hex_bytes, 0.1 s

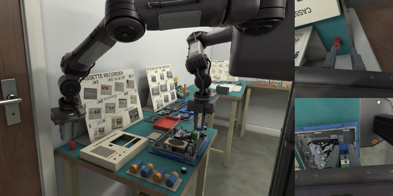R 240 326 818, 1 100 0, 87 -1 -49, 19. L -296 331 701, -14 98 16, -74 0 -67, 30. Base. Camera 1183, 1 24 97, 100 -3 0

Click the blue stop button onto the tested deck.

8077F5813800800800FFF800800800800800800B97800800800
